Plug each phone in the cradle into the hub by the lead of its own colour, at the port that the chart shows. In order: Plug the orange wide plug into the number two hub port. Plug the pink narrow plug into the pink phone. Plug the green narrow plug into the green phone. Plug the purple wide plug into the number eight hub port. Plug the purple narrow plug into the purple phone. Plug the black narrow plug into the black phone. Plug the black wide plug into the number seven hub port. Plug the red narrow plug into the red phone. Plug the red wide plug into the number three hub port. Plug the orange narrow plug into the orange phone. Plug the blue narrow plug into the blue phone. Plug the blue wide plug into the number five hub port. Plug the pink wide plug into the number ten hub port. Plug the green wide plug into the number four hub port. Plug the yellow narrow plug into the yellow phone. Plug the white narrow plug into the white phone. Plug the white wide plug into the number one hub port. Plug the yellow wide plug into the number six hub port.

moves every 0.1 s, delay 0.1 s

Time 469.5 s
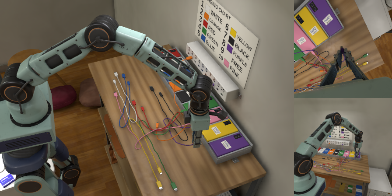C545 R543742430504600502512501401011e464632448

R518532505500485498500
R517519508500493499500
R515508508
R509502504
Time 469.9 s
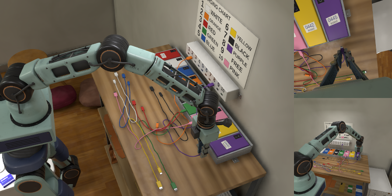C545 R550756430505600503536501407011e471645444

hold
hold
R500499501
hold
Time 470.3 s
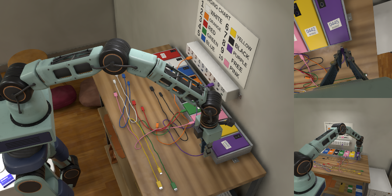C545 R553757431506600503536501407011e472648444

hold
R505500501
R509501503
R510501504
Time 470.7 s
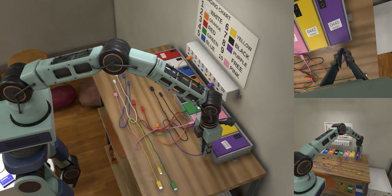C545 R553756432506600503536501407011e472648444

R508500504
R507500503
R508500503
R508500503
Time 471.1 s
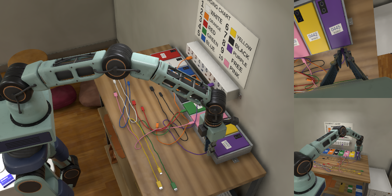C545 R557757433505600503536501407011e474653444

R508500503500500498500
R508500503
hold
R501500500
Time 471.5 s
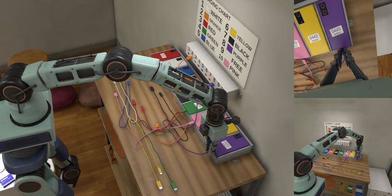C545 R558757434504600503536501407011e474655444

R497500499
R496500499
hold
hold
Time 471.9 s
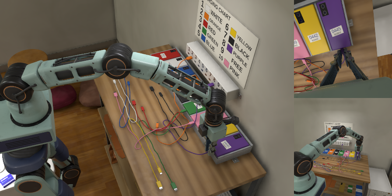C545 R558757433506600503536501407011e473652444

R499499499500500501510
R499500499500500501508
hold
hold
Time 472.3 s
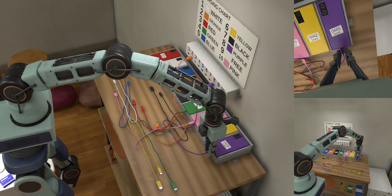C545 R557757433506600503536501407020e473653444

R500498500
R499488500
R499476500500499500500
R499464500500495500500
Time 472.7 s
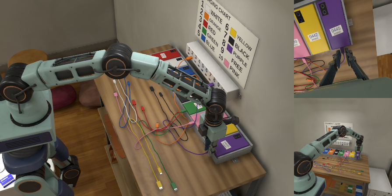C545 R557755433505600503536501407019e473651444

R498456501500492500500
R496448507500488500500
R491448516500484501500
R483462534500482501500
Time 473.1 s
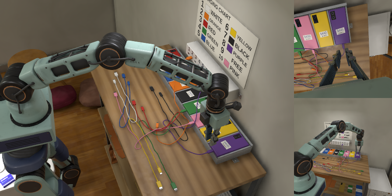C545 R556736434506600504547501412019e469641444

R476481548500480501500e482469525
R474494556499478501500e482474527
R474501555499478501500e484480523
R473504557500476501500
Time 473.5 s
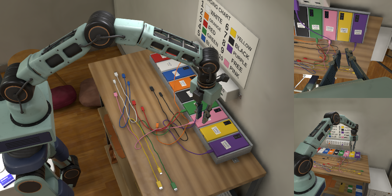C545 R547725453504600505571500430019e461627453

R473504558500475501500
R473503556500476501500
R474503556500476500500
R473504557500475500500
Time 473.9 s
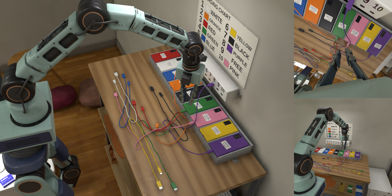C545 R537727475502600505590500456019e455621462

R473504558500476501500
R474504556499477501500
R474503556500478500500
R473505556500479500500
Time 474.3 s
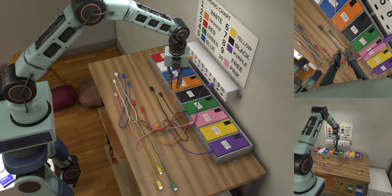C545 R524729503500600504600500496019e451619470

R474509555500481500500
R479521545500484500500
R485532532500487500500
R492536518501490500500
